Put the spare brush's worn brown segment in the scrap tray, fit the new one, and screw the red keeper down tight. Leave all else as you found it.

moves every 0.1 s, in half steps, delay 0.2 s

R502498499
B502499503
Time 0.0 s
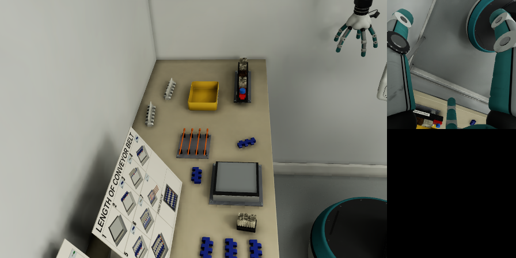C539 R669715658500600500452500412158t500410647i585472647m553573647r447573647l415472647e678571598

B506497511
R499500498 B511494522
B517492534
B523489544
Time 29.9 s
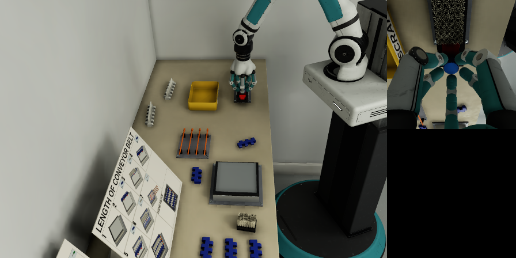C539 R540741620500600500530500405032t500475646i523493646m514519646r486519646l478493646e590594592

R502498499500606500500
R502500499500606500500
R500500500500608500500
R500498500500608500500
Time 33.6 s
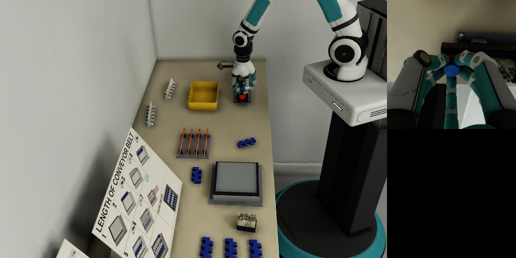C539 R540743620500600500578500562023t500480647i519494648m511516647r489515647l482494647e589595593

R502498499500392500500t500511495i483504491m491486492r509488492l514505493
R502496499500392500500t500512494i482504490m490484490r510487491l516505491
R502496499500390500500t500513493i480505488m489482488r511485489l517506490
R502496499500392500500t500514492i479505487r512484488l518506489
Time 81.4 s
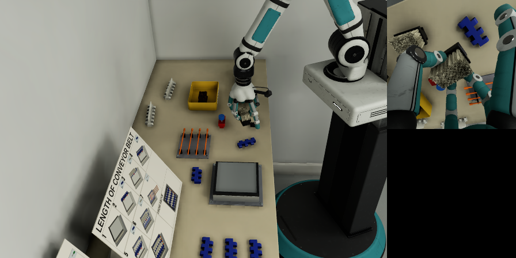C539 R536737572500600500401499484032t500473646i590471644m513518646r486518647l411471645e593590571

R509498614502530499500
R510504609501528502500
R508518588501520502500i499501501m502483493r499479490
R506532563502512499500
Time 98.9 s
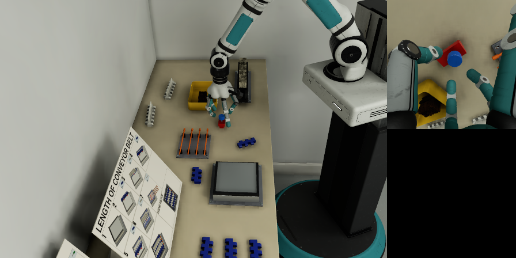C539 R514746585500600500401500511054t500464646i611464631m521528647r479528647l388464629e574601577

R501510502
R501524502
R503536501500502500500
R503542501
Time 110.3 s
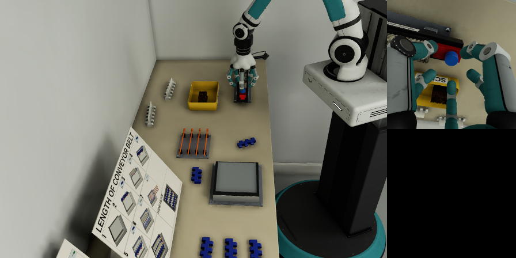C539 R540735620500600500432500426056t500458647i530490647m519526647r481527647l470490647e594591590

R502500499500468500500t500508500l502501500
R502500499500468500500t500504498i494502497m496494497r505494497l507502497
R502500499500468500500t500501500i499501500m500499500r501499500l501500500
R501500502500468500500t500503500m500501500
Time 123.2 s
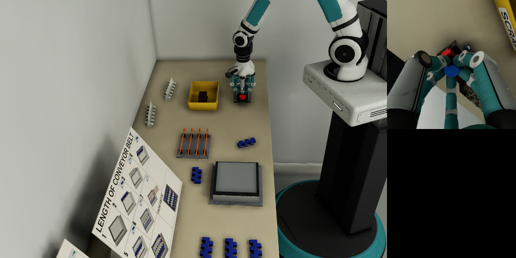C539 R540743620500600500533500594020t500482646i517494646m511515647r489515646l483495646e589595593

R501498502501606502500
R501498502500606500500
R501500502500608500500
R501498502500606500500
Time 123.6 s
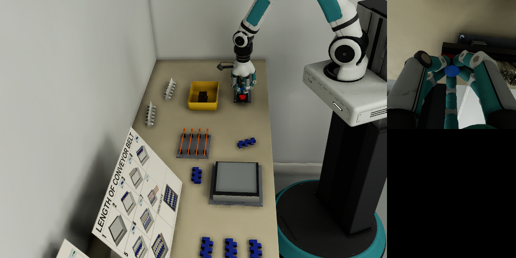C539 R540743620500600500590500543020t500482646i517494646m511515647r489514646l483494646e589595593

R501498502500588500500
R501500502500562500500
R501498502500534500500
R501498502500514500500
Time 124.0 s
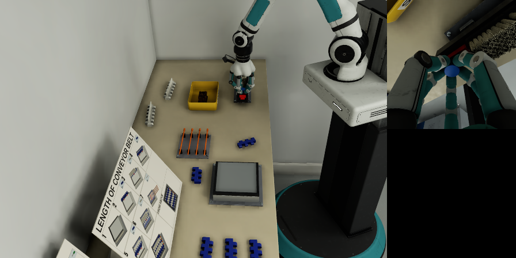C539 R540743620500600500597500476020t500482646i517494646m511515647r489515646l483494646e589595593

hold
hold
Rt500509495i488505493m493488493r508490493l513503493
R501498502500496500500t500502499i497501499m498497499r502498499l503501499
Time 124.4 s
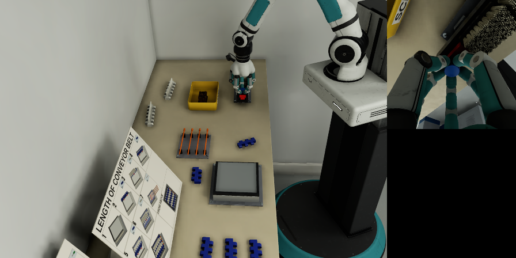C539 R540743620500600500594500465020t500482646i517494646m511515647r489515646l483494646e589595593

Rt500499500i501500500m500501500r500501500l499500500
R503496501500494500500
R502492499500480500500t500499499m501500499r500500499
R502490499500460500500t500499499i501499499m501500499r500500499l500500499
R503490501500432500500t500496499i503499499m502502499r498502499l497499499
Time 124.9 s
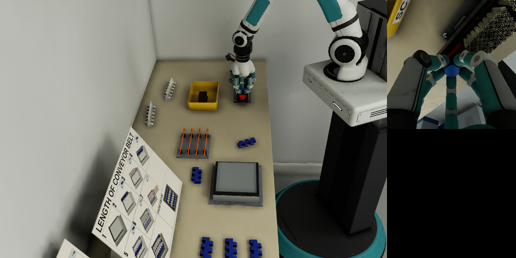C539 R540742620500600500595500469024t500480647i519494647m512517647r488516647l481494647e589595592

R503492501500408500500t500495501i506498500m504504500r497505500l494498500
R502496499500394500500i505499500m503504500
R502498499500392500500t500497501r499503501
R502500499500392500500i501500500m500501500l499500500
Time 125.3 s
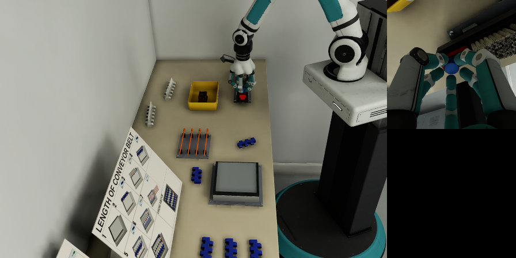C539 R540741620500600501597500523032t500476646i522492646m514519646r486519646l478493646e590594592

R501498502499392498500
R503498501499392498500
R502498499500392500500
R502500499500392500500
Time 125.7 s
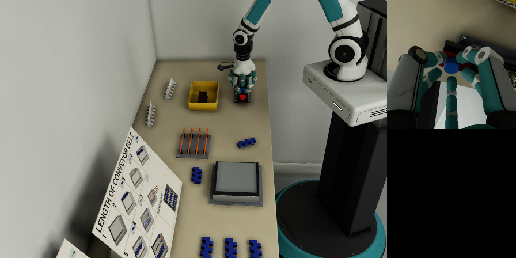C539 R540741620500600500551500586036t500474647i524492646m515521647r485521647l476492647e590594592

R500500500500392500500
R501498502500392500500
R503498501500392500500
R502498499500394500500
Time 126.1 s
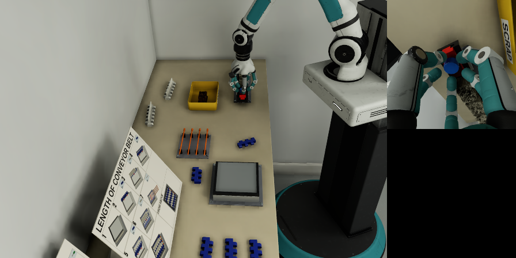C539 R540741620500600500475500597036t500474647i524492646m515521647r485521647l476492646e590594592

R502500499500394500500
R500500500500392500500
R503498501500392500500
R503498501500392500500
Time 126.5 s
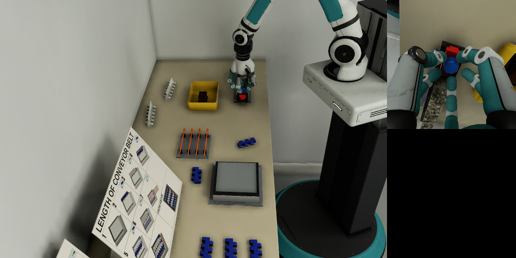C539 R540741620500600500414500550036t500474647i524492646m515521647r485521647l476492646e590594592

R502498499500392500500
R500500500500392500500
R500498500502392499500
R503498501502392499500
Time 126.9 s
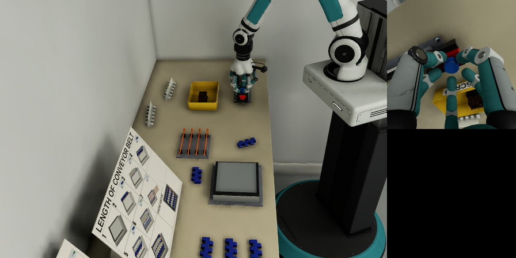C539 R540741620500600500404500473036t500474647i524492646m515521647r485521647l476492646e590594592

R502498499500392500500
R502500499500392500500
R500500500500392500500
R503498501500392500500
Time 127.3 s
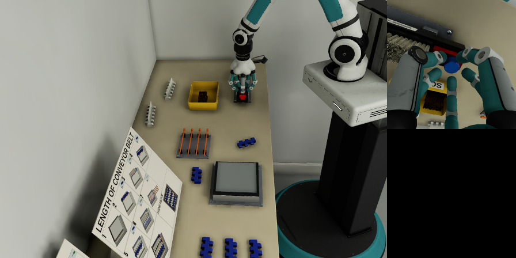C539 R540741620500600500452500412036t500474647i524492646m515521647r485521647l476492646e590594592

R503498501500396500500
R502502499500414500500
R500506500500436500500
R500508500500462500500
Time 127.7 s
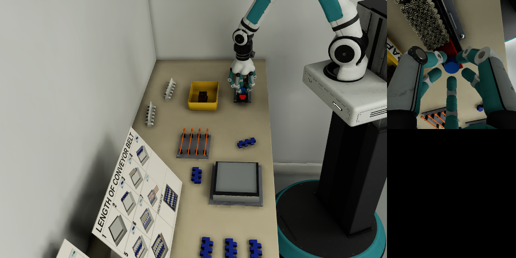C539 R540741620500600500526500403036t500474647i524492646m515521647r485521647l476492646e590594592

R503508501500480500500
hold
hold
hold
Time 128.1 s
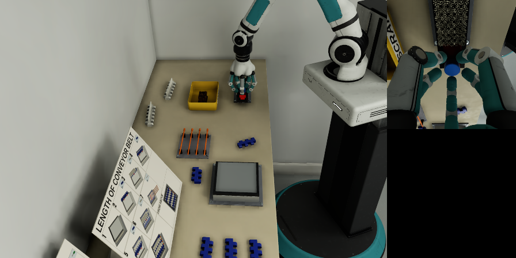C539 R540743620500600500550500413036t500474647i524492646m515521647r485521647l476492646e589595593

Rt500504500i497501500m498497500r502497500l503501500
R500498500500502500500t500508500i494502500m496494500r504494500l506502500
R500500500500508500500t500511500i491503500m494492500r506492500l509503500
R502500499500518500500t500506500i496501500m497496500r503495500l505501500
R502498499500552500500t500501499i498501500m500499500l505502500
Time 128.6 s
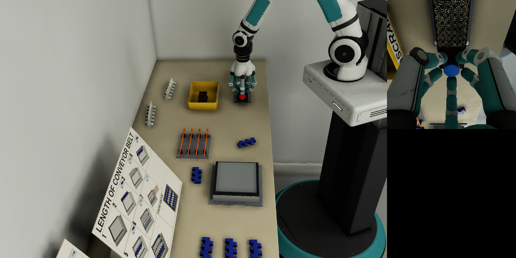C539 R540743620500600500549500413027t500480647i521493647m513518647r487518647l479493647e589595593

R502500499500586500500t500505497i495502498m496495497r503495497l504501498
R502500499500602500500t500511494i488505493m491489493r508489493l512504493
R502500499500606500500t500516492i481507489m487484489r511483489l518505489
R502498499501608502500t500517491i480507488m486483488r512482488l519506488
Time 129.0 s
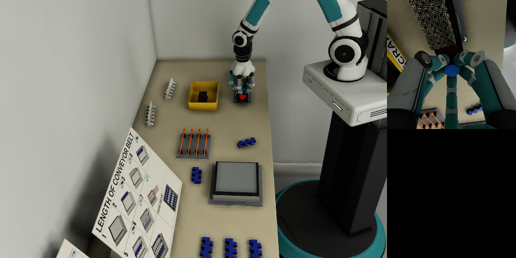C539 R540743620500600500506500400022t500481647i519493647m512516647r489516647l483495647e589595593

R502498499501608502500
R502498499500606500500m487484488l518505489
R502498499500606500500
R500498500500608500500
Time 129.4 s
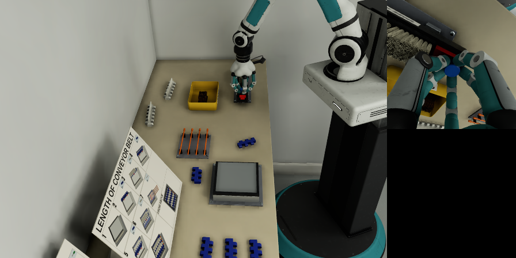C539 R540743620500600500433500425020t500482647i517494646m511515647r490515647l483495646e589595593

R500498500500608500500
R500498500500606500500
R499498498501606502500
R499498498501606502500
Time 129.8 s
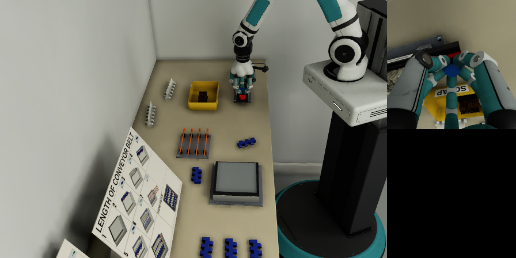C539 R540743620501600500400501495020t500482647i517494646m511515647r490515647l483495646e589595593

R500498500498608501500
R500498500498608501500
R500498500501606502500
R500498500501606502500
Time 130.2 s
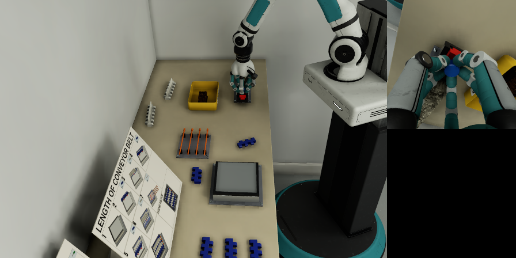C539 R540743620500600500426500567020t500482647i517494646m511515647r490515647l483495646e589595593

R500498500500608500500
R498498501500608500500
R498498501500606500500
R500498500501606502500
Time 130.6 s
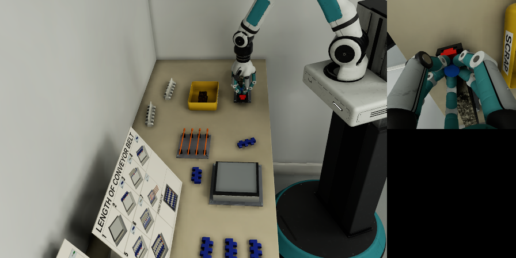C539 R540743620500600500495500600020t500482647i517494646m511515647r490515647l483495646e589595593

R500498500501606502500
R500498500500608500500
R501498502500608500500i482507489r512483488l519504489
R501498502501606502500
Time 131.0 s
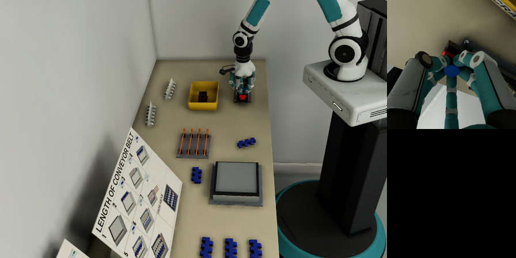C539 R540743620500600500567500575020t500483647i517494646m511515647r490515647l483495646e589595593

R501498502501606502500
R501498502500606500500
R501498502500588500500
R501498502500562500500
